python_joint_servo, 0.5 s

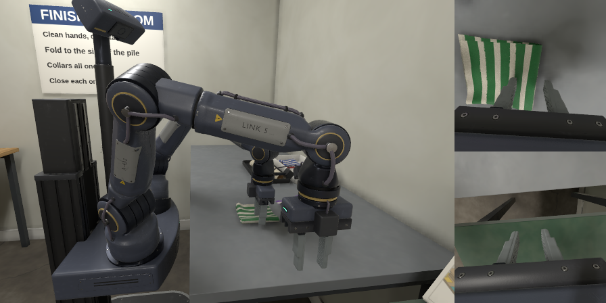R joints 37 19 19 79 -26 78 -105, 442 -453 106, 0 0 -100, 100 0 0, 36. L joints -49 56 -9 71 -11 70 48, 443 -125 24, 0 8 -100, 0 -100 -8, 43. Torso joints 369. Base. Camera 228 -818 401, 15 96 -22, 99 -15 1
right.servo_j([0.653, 0.325, 0.340, 1.379, -0.448, 1.353, -1.833])
right.gripper.move(0.036)
left.servo_j([-0.856, 0.978, -0.166, 1.244, -0.185, 1.228, 0.830])
left.gripper.move(0.043)
torso.move(0.369)
base.move(0.000, 0.000, 0.000)

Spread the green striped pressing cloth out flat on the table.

left.servo_j([-0.850, 0.991, -0.165, 1.256, -0.185, 1.200, 0.830])
left.gripper.move(0.040)
